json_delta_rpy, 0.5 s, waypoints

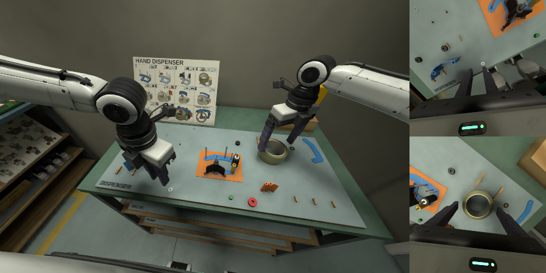R 518 -208 84, 0 -1 -100, 41 -91 1, 116. L 330 170 87, 0 1 -100, -36 -93 -1, 29. Base. Head 8 45. Camera 150 11 465, 70 9 -71, 13 -99 0

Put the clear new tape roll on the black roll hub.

{"right": {"position": {"x": 0.9, "y": 0.0, "z": -31.2}, "grip": 0.72}, "left": {"position": {"x": 0.1, "y": -0.1, "z": 0.0}}}
